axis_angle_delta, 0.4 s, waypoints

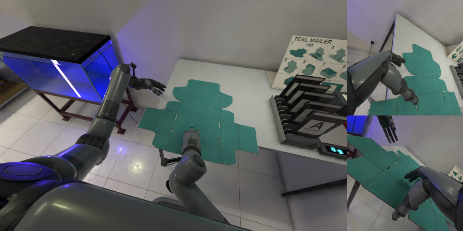R 401 18 798, 26 1 -97, 96 6 26, 96, tips 17 -13 122, 29 106 124, 6 107 125, -18 107 121. L 651 215 865, -16 -91 -37, -89 -2 45, 96, tips 17 13 122, 29 -106 124, 6 -107 125, -18 -107 121. Base. Camera 123 17 1368, 59 14 -79, 23 -97 0

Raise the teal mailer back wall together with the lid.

right position: 1.1 -0.2 1.1; rotation: -0.06 1.00 0.01 3.1; thumb: 0.0 0.1 0.0; index: 0.0 0.0 0.0; middle: 0.0 0.0 0.0; ring: 0.0 0.0 0.0
left position: 4.0 -0.2 -0.1; rotation: -0.91 0.23 0.34 13.9; thumb: 0.0 0.0 0.0; index: 0.0 0.0 0.0; middle: 0.0 0.0 0.0
base: 0.0 0.0 0.0
